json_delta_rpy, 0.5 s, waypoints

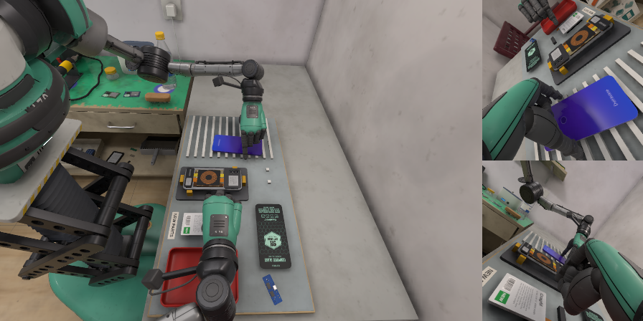R 432 -72 71, -1 64 -77, 1 77 64, 0, tips 21 44 81, 17 47 124, 6 44 74, -10 40 66, -22 38 60. L 514 173 33, 0 0 -100, -2 100 0, 62, tips 15 8 124, 16 -96 127, 6 -44 68, -10 -42 59, -22 -40 54. Base. Camera 457 -335 538, 6 65 -75, 100 -2 6

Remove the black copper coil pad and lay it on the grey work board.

{"right": {"thumb": {"thumb_x": 0.0, "thumb_y": 0.1, "thumb_z": 0.1}, "index": {"index_x": -0.3, "index_y": -0.7, "index_z": 0.1}, "middle": {"middle_x": 0.2, "middle_y": -0.1, "middle_z": -0.4}, "ring": {"ring_x": -0.4, "ring_y": -0.2, "ring_z": 0.3}, "little": {"little_x": 0.0, "little_y": 0.0, "little_z": -0.1}}, "left": {"grip": 0.71, "thumb": {"thumb_x": -0.1, "thumb_y": 2.7, "thumb_z": -0.7}, "index": {"index_x": 0.0, "index_y": -8.1, "index_z": -2.5}, "middle": {"middle_x": 0.0, "middle_y": 0.0, "middle_z": 6.5}, "ring": {"ring_x": 0.1, "ring_y": 1.0, "ring_z": 6.0}, "little": {"little_x": 0.4, "little_y": 1.3, "little_z": 5.5}}, "base": {"forward": 0.1, "left": 0.1, "turn_left": 0.0}}
